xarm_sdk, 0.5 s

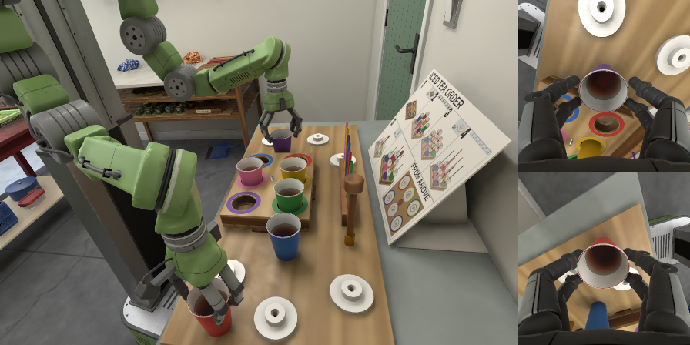R 487 -332 88, 0 0 -100, -97 25 0, 54, tips 19 -35 147, 18 35 146, -18 32 146, -18 -33 146. L 427 257 97, 0 0 -100, 82 58 0, 71, tips 19 44 146, 18 -43 147, -18 -43 146, -18 43 146. Base. Camera 718 -547 524, -37 75 -55, 92 36 -12
right.set_servo_cartesian([486.7, -332.2, 87.9, -179.9, 0.1, -104.7])
right.set_gripper_position(366)
right.move_thumb(18.8, -35.4, 146.5)
right.move_index(18.4, 34.9, 146.4)
right.move_middle(-18.4, 31.7, 146.4)
right.move_ring(-18.4, -32.8, 146.4)
left.set_servo_cartesian([427.2, 257.0, 96.9, -179.9, 0.0, 125.2])
left.set_gripper_position(478)
left.move_thumb(18.9, 43.9, 146.4)
left.move_index(18.4, -43.0, 146.5)
left.move_middle(-18.4, -42.9, 146.4)
left.move_ring(-18.4, 42.9, 146.4)
base.move(0.0, 0.0, 0.0)

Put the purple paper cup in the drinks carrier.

right.set_servo_cartesian([486.5, -332.1, 88.4, -179.9, 0.1, -104.7])
right.set_gripper_position(268)
right.move_thumb(18.6, -25.3, 144.7)
right.move_index(18.4, 19.6, 143.5)
right.move_middle(-18.4, 17.5, 143.5)
right.move_ring(-18.4, -18.0, 143.5)
left.set_servo_cartesian([426.9, 256.5, 87.2, -180.1, 0.1, 125.2])
left.set_gripper_position(360)
left.move_thumb(18.9, 34.6, 146.4)
left.move_index(18.4, -33.8, 146.6)
left.move_middle(-18.4, -33.7, 146.4)
left.move_ring(-18.4, 33.7, 146.4)
base.move(0.1, -0.2, 0.0)
